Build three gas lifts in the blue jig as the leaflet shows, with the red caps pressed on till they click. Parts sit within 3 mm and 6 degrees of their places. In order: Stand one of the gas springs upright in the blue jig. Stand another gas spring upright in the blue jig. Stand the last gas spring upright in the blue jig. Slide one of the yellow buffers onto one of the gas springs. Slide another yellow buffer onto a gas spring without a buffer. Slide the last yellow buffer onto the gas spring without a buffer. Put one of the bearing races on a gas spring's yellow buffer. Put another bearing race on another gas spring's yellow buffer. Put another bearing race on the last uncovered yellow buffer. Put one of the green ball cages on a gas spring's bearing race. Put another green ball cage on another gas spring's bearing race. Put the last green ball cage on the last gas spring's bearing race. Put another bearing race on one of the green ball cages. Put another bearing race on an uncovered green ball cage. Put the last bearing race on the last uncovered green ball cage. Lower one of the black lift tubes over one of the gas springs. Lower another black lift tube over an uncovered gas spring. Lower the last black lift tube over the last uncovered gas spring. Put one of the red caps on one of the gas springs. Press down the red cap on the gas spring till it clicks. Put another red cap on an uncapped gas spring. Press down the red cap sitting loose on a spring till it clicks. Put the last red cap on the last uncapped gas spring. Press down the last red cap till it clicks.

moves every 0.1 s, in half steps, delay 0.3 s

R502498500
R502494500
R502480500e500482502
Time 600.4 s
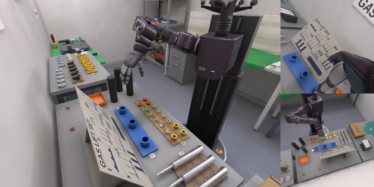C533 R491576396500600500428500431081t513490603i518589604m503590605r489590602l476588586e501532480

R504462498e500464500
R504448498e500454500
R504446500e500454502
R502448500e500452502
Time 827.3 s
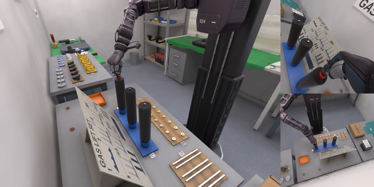C533 R470580413499600499448498414000t513541603i519538604m505538603r492535548l482535544e494510494

Rt500507497i499499499m500498499r500500501l500499501
Rt502517491i497493496m499493496
Rt503521489i497491496m499491495
Rt503523487i497489495m499490494r500501499l500500499
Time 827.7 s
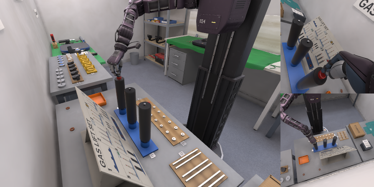C533 R470580413499600499448498414000t513541603i519538604m505538603r491535548l482535544e494510494

Rt502520489i497491495m499491494
Rt501511495i498495498m500496498
Rt502515493i498494497m500494497l500500501
R502522504t503517491i497494497m500493496
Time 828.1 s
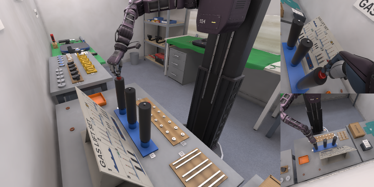C533 R470580413499600499448498414000t513542603i519538604m504538603r491536548l482534544e494510494

Rt501512494i498495497m499495497r500500501
Rt501513494
Rt503519490i497492496m500492495
Rt504522487i497490495m500490494r500500499l501500499
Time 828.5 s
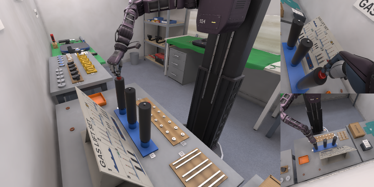C533 R470580413499600499448498414000t512542602i519538604m504538603r491536548l481534544e494510494

R502508504e498492496
R502486504t503517491i497493497m500492495l500500499e498480502
R518468513t502511494i499496498m500496497r500500501
R543456528t501494500i502508501m501509501l500500502
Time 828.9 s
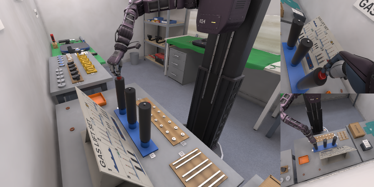C533 R470580414500600500448499415000t513543602i518539604m505538604r492536548l482534544e494509494

R571466544t501477503i503521502m501521503r500498505l501498504
R586486555i502522501m501519502r500499503l501499505
R582524553t500474504i501517501
R567560542t500485501i500509499m500510500r500500502l500500503
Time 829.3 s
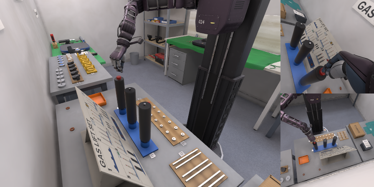C533 R479573420499600500448500415000t513539601i520548605m505547604r492535551l482533546e495506502

R547588530
R533602521e512556502
R522606513r500500502e510558490
R516608507500498500500e511560484
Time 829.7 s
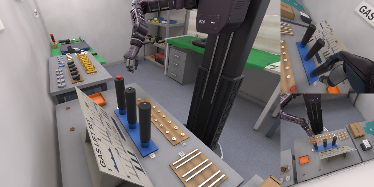C533 R491586429499600500448500415032t513517604i520562605m505562605r492534553l482533550e499513510

R512610504
R510610504r500499501
R508602504
R508596504
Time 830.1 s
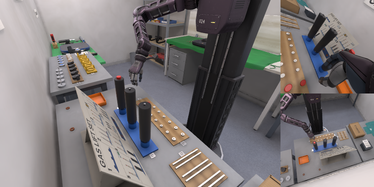C533 R494608430500600500449500414034t513516604i520563605m505563605r492534555l482533550e501526507

R508576502500500500500
R506552502
R504528500
R502512500
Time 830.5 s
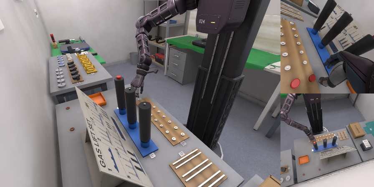C533 R495625431500600500449500414034t513516604i520563605m505563605r492533556l482533550e505538504

hold
hold
R502514500
R504528500e506516488
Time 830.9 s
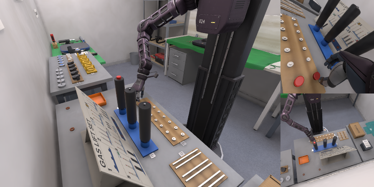C533 R495628431500600500449500414034t513516604i520563605m505563605r492533556l482533550e507541503

R504542498e511524484
R504544498e515528484
R502538500
R502526500t500505500i500496500m500496500
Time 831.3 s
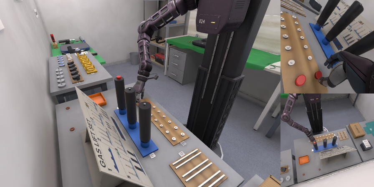C533 R495633431500600500449500414034t513516604i520563605m505563605r492533556l482533550e508544501

R502514500
R502506498t500505500i500496500m500496500
Rt500504500i500496500m500496500
Rt500504500i500496500m500496500
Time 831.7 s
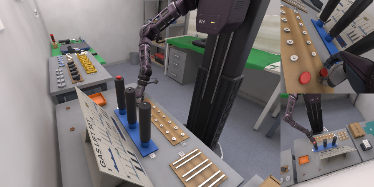C533 R496640432500600500449500414028t513520605i520560605m505560605r492533556l482533550e510548499

Rt499504500i500496500m500496500
Rt499504500i500496500m500495500
Rt500499500i500496500m500501500
Rt500502499i499500500m500499499
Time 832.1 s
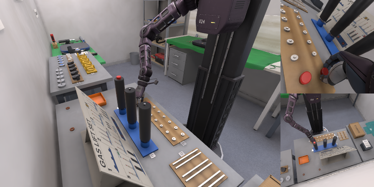C533 R496640431500600500449500414020t513523605i520555605m505556605r492533556l482533550e511548499

R500500500t501507498i499499500m500498499r500500499
Rt501511497i499498499m500495498r500500498l501500498
R500500500t500508498i500498499m500496499r500500497
Rt500506499i500497499
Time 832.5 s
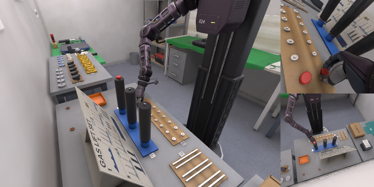C533 R496640431500600500449500414020t513523604i520555605m505556605r492533555l482533550e511548499

Rr500500498l500500498
Rr500500498l500500498
hold
hold
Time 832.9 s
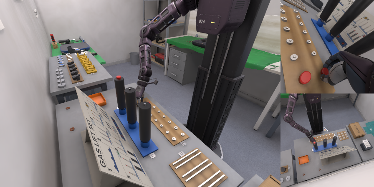C533 R495640432500600500449500414018t513524604i520555605m505556605r492533553l482533548e511548499

Rt500507498r500501498l500501498
R502492498t500508498
R502476498m500496499
R500452494r500501499l500501499
R498430488
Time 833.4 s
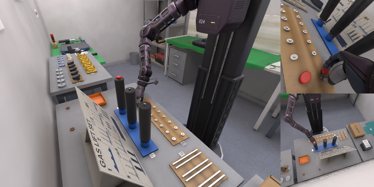C533 R496639431500600500449500414018t512525604i520555605m505556605r492534550l482534545e510548499

R497412478t501508498i499497499m500495498r500501499
R495400464l500500499e462436497
R492396454t501509498i499496499r499501499e461434485
R490394448r499501499e465436479
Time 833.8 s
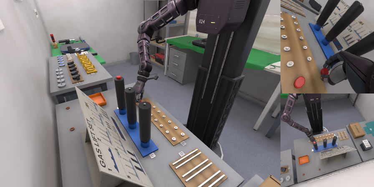C533 R495626429500600500449500414018t512525604i520555605m505556605r492535549l482535544e506540502

R492396448r500501499e469438477
R492396446e473440475
R490396444e475440467
R490396440e477438461
